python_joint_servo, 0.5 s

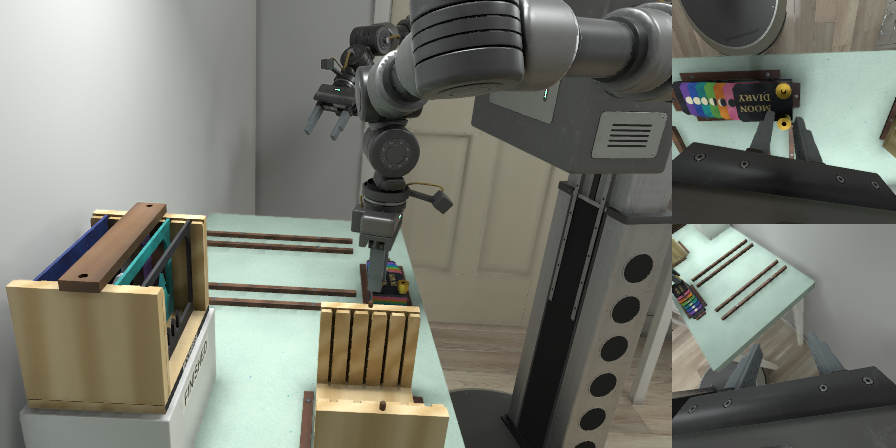R joints 106 93 -115 134 -39 -2 -99, 415 -366 167, 50 50 -71, 71 -71 1, 63. L joints 94 23 -112 120 -70 -7 159, 420 163 54, 0 1 -100, 45 89 0, 27. Torso joints 703. Camera 662 876 441, -22 -90 -37, -98 21 6
right.servo_j([1.842, 1.629, -2.006, 2.340, -0.677, -0.036, -1.720])
right.gripper.move(0.063)
left.servo_j([1.638, 0.397, -1.959, 2.100, -1.230, -0.123, 2.769])
left.gripper.move(0.027)
torso.move(0.703)

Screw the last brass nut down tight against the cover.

right.servo_j([1.841, 1.628, -2.007, 2.339, -0.676, -0.036, -1.721])
left.servo_j([1.636, 0.397, -1.958, 2.099, -1.231, -0.124, 2.762])
left.gripper.move(0.010)
